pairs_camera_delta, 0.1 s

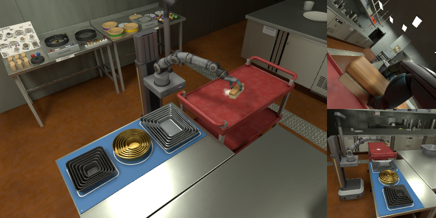R 504 -134 1597, 39 85 35, 65 2 -76, 42, tips 12 13 105, 17 67 105, 3 68 105. Base. Camera 1990, -5 -75 -66

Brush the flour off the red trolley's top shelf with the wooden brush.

position x=+0 y=-1 z=+0 rotation rx=+0.0 ry=+0.0 rz=-0.1 grip=-15 thumb thumb_x=+3 thumb_y=+37 thumb_z=-13 index index_x=+0 index_y=-26 index_z=-7 middle middle_x=+0 middle_y=-13 middle_z=-3 | base forward=-7 left=+54 turn_left=+0.0
